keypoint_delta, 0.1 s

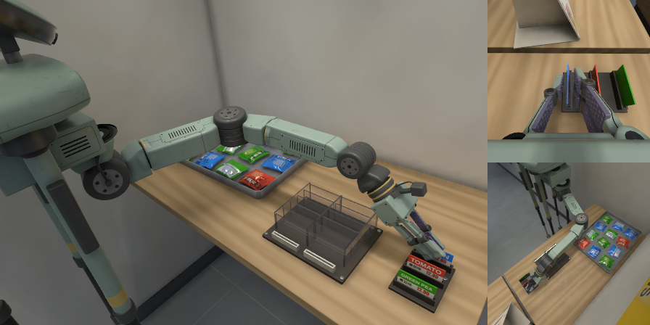R 343 563 481, 55 64 -53, -70 0 -72, 18. Base. Camera 1438, -7 53 85, 99 12 0

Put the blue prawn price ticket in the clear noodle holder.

R500499500488501487513500512 B500500500
